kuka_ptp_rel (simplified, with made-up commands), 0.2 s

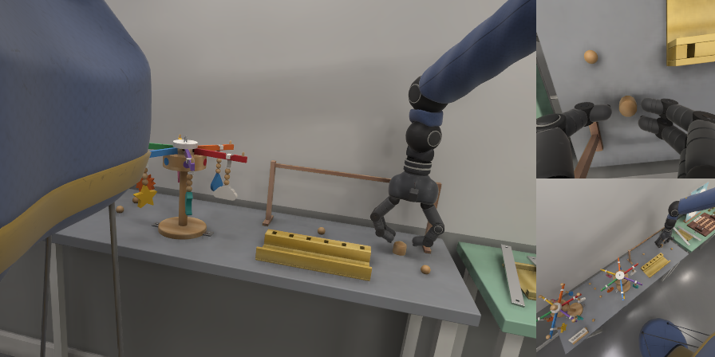R joints 95 56 -125 89 -59 3 43, 748 -537 32, 0 0 -100, 17 98 0, 40, tips 0 -32 159, 15 31 160, -15 30 160. Torso joints 780. Base. Camera -210 -390 404, 94 20 -26, 23 -97 9

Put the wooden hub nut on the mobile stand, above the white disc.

PTP_REL {A1 -1.06, A2 -0.43, A3 0.13, A4 -0.68, A5 0.76, A6 -0.20, A7 -0.10}
GRIP(39.7)
